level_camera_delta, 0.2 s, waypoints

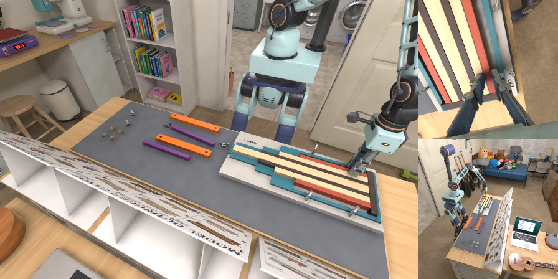R 468 538 408, 0 100 -1, 42 1 91, 20. Base. Camera 610, -1 71 71, 100 1 0

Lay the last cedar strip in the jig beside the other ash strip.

R495497500500500500503 B500501500
